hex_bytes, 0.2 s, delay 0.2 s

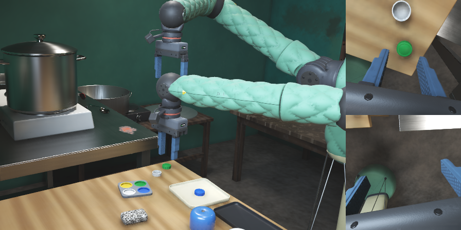R 1 254 1305, 0 100 0, -71 0 71, 110. L 4 458 1121, -1 100 0, -71 0 71, 44. Camera 507, 1 29 96, 100 -4 0

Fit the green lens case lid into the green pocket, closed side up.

8087FA8028008007FF0008078048A58008007FF98C
